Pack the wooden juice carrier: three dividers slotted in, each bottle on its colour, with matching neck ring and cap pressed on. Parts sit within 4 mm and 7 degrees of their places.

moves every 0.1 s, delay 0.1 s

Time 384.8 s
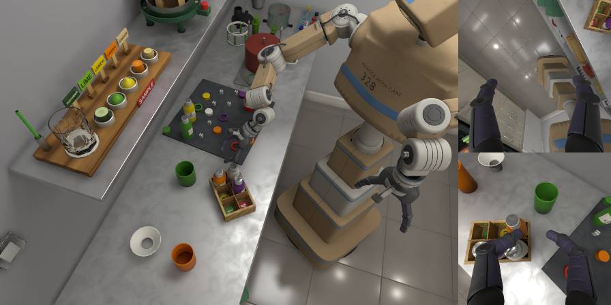C556 R494772436437575483474500597040t500471646i500528646e541715506 L594694338500600500444500583126t500575646i500426647e644629365

R517499551500511502500
R517500547500511502500e516527519
R515499539500511502500e531542511
R515500540500511502500e549554509
R517501548501513502500e555549516
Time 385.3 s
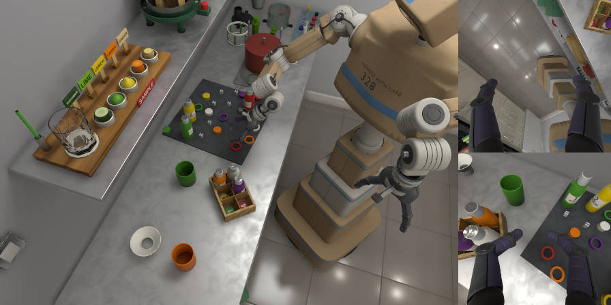C556 R501772460431573494492502600040t500471646i500528646e555734517 L594694337500600500443500582126t500575646i500426647e644629365

R518501554502515503500e546533526
R519500555502516504500e534517535
R518500552501515503500e525508534
R517501551501514503500e523504531
R517501550501513503500e521500530
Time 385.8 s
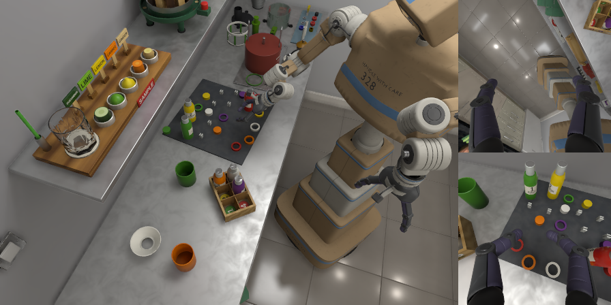C556 R510773489429569513519500598040t500471646i500528646e575744535 L594694338500600500443500583126t500575646i500426647e644629365

R518500550501513503500
R518500551501512502500
R517501550501511502500
R516502548502510502500
R515503546502509502500
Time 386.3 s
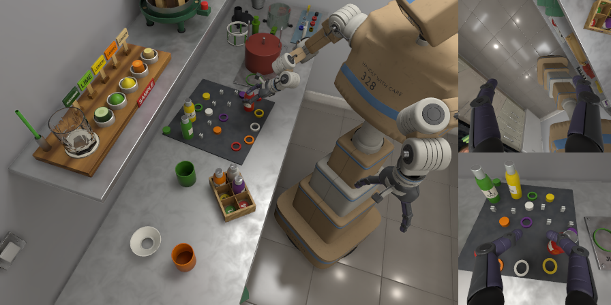C556 R518774514430566527537501593040t500471646i500528646e584741550 L594694338500600500443500582126t500575646i500426647e644629365

R513504539501507501500
R509504526501504500500
R506503515501502500500
R503502506
R502500501500501500500
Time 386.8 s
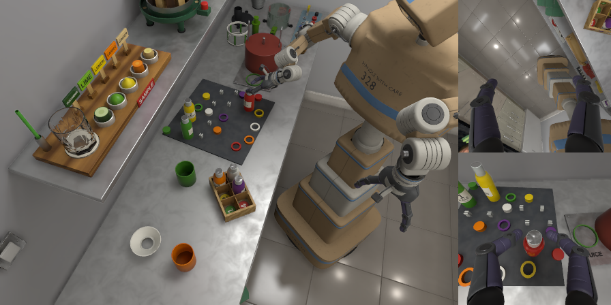C556 R523776529432564534545500590040t500471646i500528646e587731564 L594694338500600500443500583126t500575646i500426647e644629365

hold
hold
hold
hold
R501499498
hold
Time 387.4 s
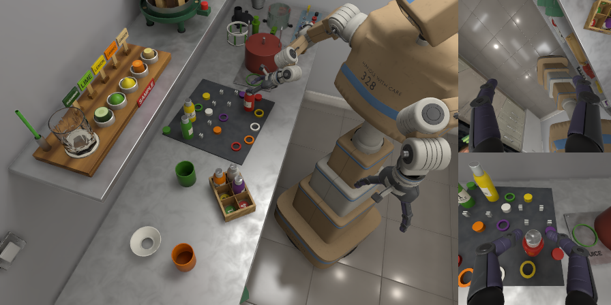C556 R523776529432564535545500589040t500471646i500528646e587732563 L594694338500600500443500583126t500575646i500426647e644629365

hold
R502498500
hold
R502499500
R501505499
R500512499
R500514500e477489501
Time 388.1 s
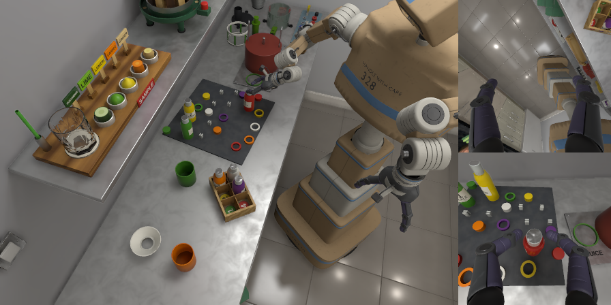C556 R523778529432564535545500589040t500471646i500528646e583731563 L594694338500600500443500582126t500575646i500426647e644629365

R501512501e479489501
R502507501
hold
hold
Rt500504500i500496500
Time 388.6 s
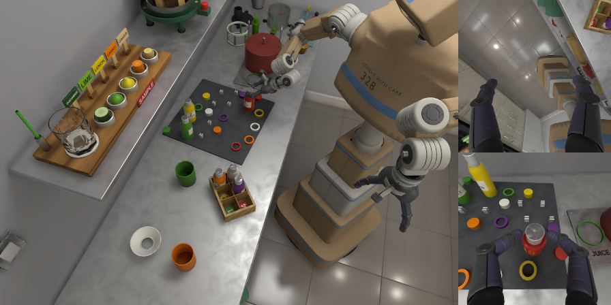C556 R523783529432564535545500589040t500471646i500528646e578728563 L594694338500600500444500583126t500575646i500426647e644629365

hold
Rt500504500i500496500
Rt500504500i500496500
Rt500504500i500496500
Rt500504500i500496500
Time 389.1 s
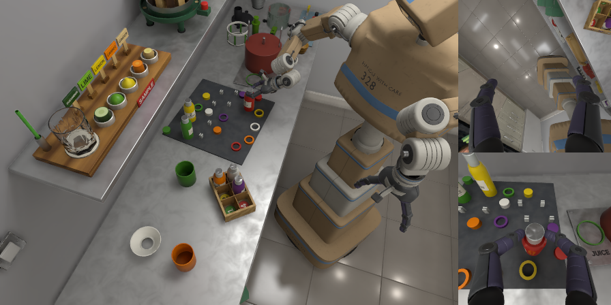C556 R523783529432564535545500589031t500476646i500524646e578728563 L594694338500600500443500583126t500575646i500426647e644629365

Rt500499500i500499500
Rt500508498i500488496
Rt500517493i500475489
Rt500524490i500466483
hold
R501494499t500523490i500466484
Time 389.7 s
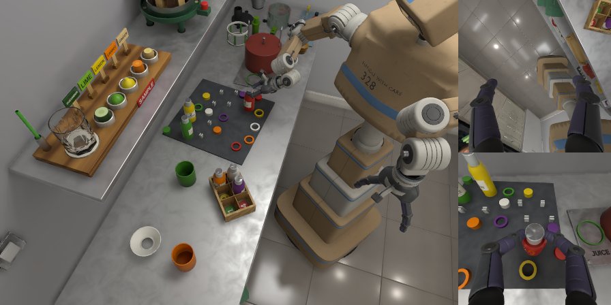C556 R523783529432565535545500589024t500479645i500520646e578728563 L594694338500600500443500583126t500575646i500426647e644629365

R501488499
R501482498
R499477496
R492479487500499501500
R484483475
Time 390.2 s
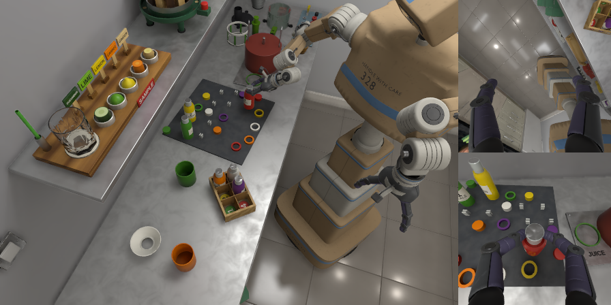C556 R522776528432565535545500589024t500479645i500520646e586733561 L594694338500600500443500583126t500575646i500426647e644629365

R479484464500498501500
R477484458500497500500
R478483455500496500500
R480482455500496501500
R483482454500496501500
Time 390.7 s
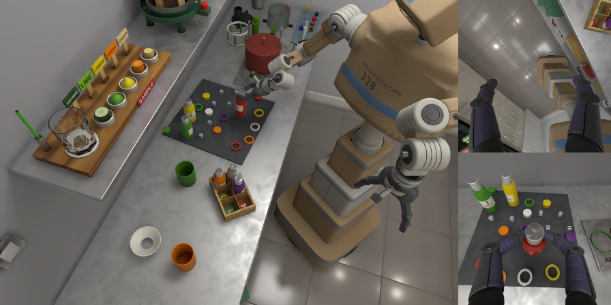C556 R510769509431565532542499591024t500479645i500520646e580743543 L594694338500600500444500583126t500575646i500426647e644629365

R485482453500496501500
R487482452500496501500
R489482452500496501500
R492482451499495500500
R495483450499495500500e480487463
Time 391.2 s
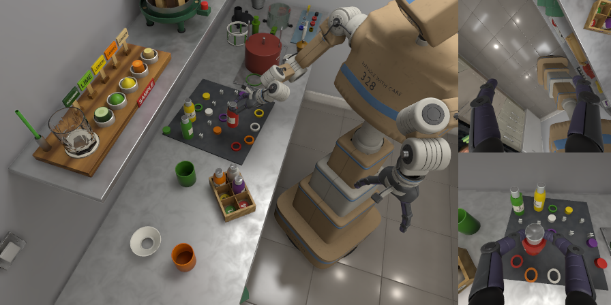C556 R501760483429564528536499593024t500479645i500520646e567743520 L594694338500600500444500583126t500575646i500426647e644629365

R498483450500496500500e478483468
R500483451500496501500e479481470
R503483450499495501500e483480467
R505484451499496500500e489480465
R508484450499496500500
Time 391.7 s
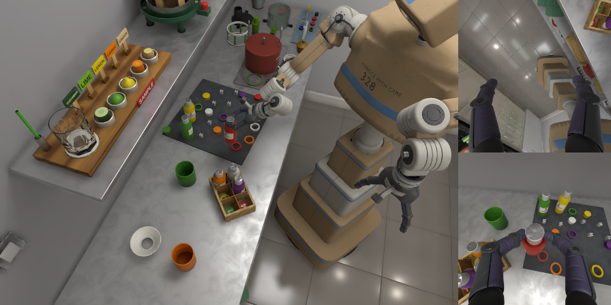C556 R499752456426564522529499596024t500479645i500520646e557734502 L594694337500600500444500583126t500575646i500426647e644629365

R510485451500496500500
R512486453500497500500
R512489458499498500500
R510493468499498500500
R507497481
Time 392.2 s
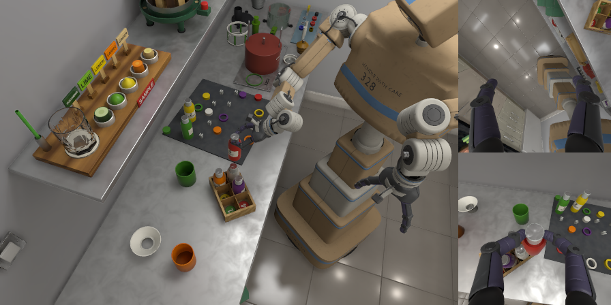C556 R504746429426564519524499597024t500479645i500520646e555723481 L594694337500600500444500583126t500575646i500426647e644629365

R504498492
R502498499499499500500
hold
hold
hold
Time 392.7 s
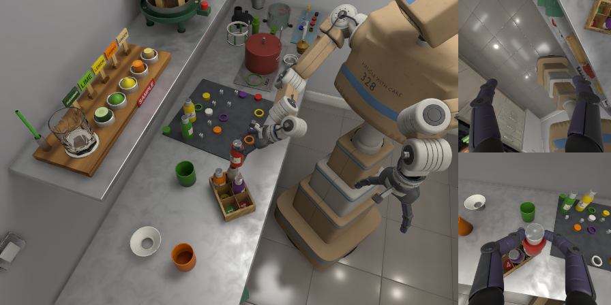C556 R505746423425564517522500597024t500479645i500520646e556720477 L594694337500600500444500583126t500575646i500426647e644629365

hold
R501499503
hold
hold
hold
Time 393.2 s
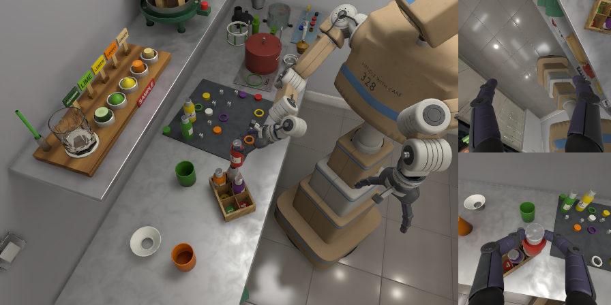C556 R505746424425564517522500597024t500479645i500520646e556721477 L594694337500600500444500583126t500575646i500426647e644629365

B500500504
B502500517
B505499535
B507499549
R501498500 B507500554
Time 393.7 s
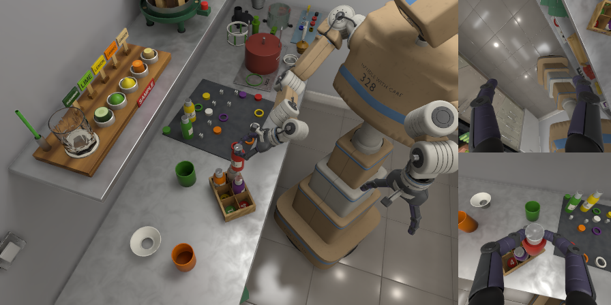C556 R507746413424564512515500599024t500479645i500520646e553720468 L602694333500600500438500578126t500575646i500426647e651629364

B507500551
B505500539
B503500521
hold
hold
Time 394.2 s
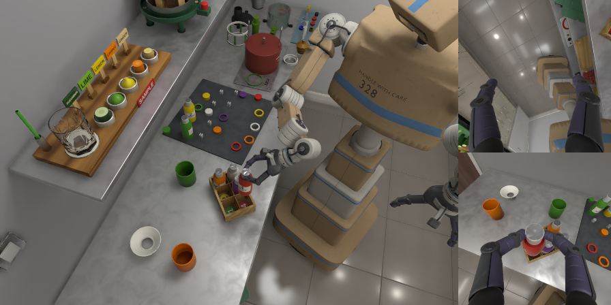C556 R513746393423564502502500600024t500479645i500520646e551721455 L618694326500600500428500569126t500575646i500426647e661629364

hold
hold
hold
hold
hold
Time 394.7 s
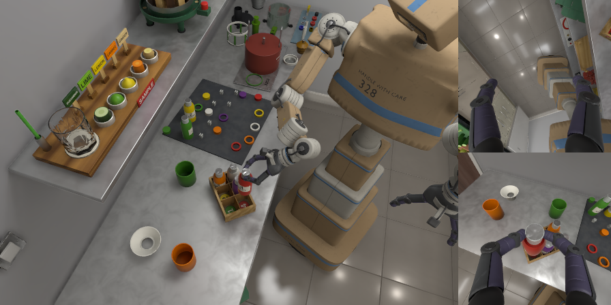C556 R512746393423564501502500600024t500479645i500520646e551721455 L617694326500600500428500569126t500575646i500426647e661629364

hold
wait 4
R501499502
R501505503
R500514504
R500528503
